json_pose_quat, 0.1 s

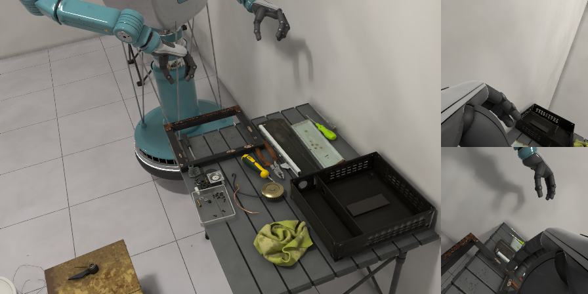R 274 -362 260, 2 2 -100, 72 69 2, 30, tips 15 24 125, 21 69 126, 4 69 125. L 475 -137 314, 21 -83 -52, -98 -17 -12, 46, tips 15 -16 124, 21 -77 125, 4 -77 125. Camera 947 -1327 906, -39 68 -62, 90 43 -10
{"right": {"position": [0.274, -0.362, 0.260], "rotation": [0.005, 0.390, 0.921, 0.011], "gripper": 0.030, "thumb": [0.015, 0.024, 0.125], "index": [0.021, 0.069, 0.126], "middle": [0.004, 0.069, 0.125]}, "left": {"position": [0.475, -0.137, 0.314], "rotation": [0.272, 0.650, -0.583, 0.405], "gripper": 0.046, "thumb": [0.015, -0.016, 0.124], "index": [0.021, -0.077, 0.125], "middle": [0.004, -0.077, 0.125]}}

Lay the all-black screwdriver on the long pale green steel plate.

{"right": {"position": [0.274, -0.362, 0.238], "rotation": [0.000, 0.391, 0.920, 0.011]}, "left": {"position": [0.475, -0.137, 0.290], "rotation": [0.271, 0.649, -0.584, 0.405]}}
